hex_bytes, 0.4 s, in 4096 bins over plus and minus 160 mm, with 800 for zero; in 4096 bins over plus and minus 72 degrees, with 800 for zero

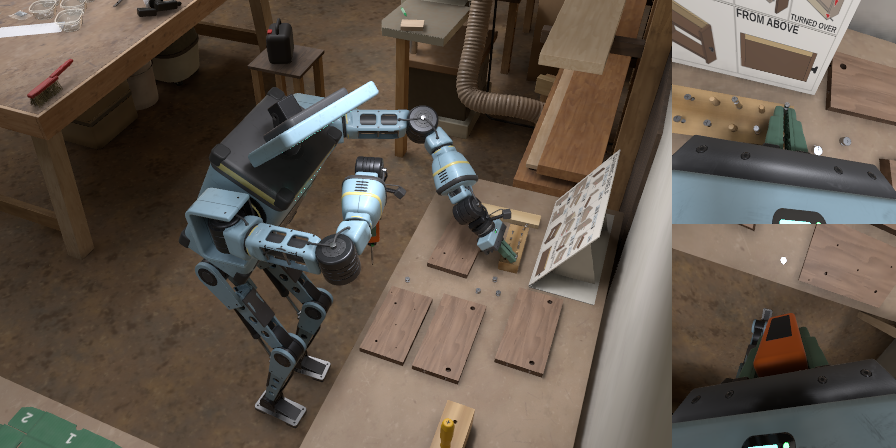R 35 1308 1401, 1 100 0, 9 0 -100, 42. L 466 1481 1425, 66 69 -29, -41 0 -91, 5. Base. Camera 2312, -3 68 73, 100 5 0

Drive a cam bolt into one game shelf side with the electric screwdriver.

800800800800800800B5D7FB80F7FA8107F97EFFFF800800800
